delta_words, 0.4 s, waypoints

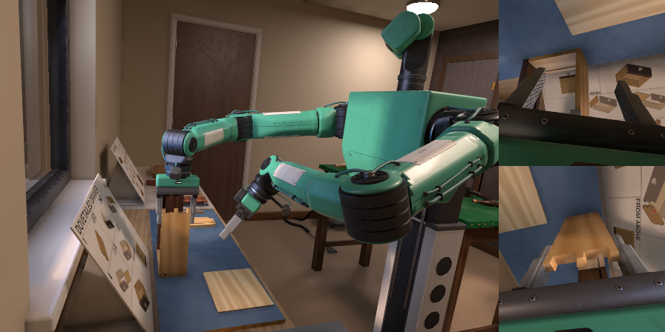R -172 324 833, 1 100 -5, -95 0 -31, 76. L -27 342 837, -56 83 -2, -11 -10 -99, 92. Base. Camera 506, 2 19 98, 100 -9 0

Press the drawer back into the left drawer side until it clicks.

R right 1 up 14 away 1 tipaway 0 close 10 L right 1 up 1 B500500500
